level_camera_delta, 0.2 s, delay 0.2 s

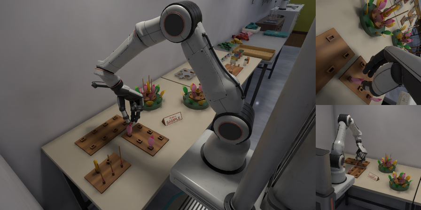R -145 595 720, 14 88 -46, 54 32 78, 20, tips 21 46 177, 34 87 178, 9 87 178, -14 57 93, -31 55 85. Base. Camera 698, 0 57 82, 100 1 0

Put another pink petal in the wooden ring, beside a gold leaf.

R490533486500500500490t500505500i500496500m500494500r500500500l501500499
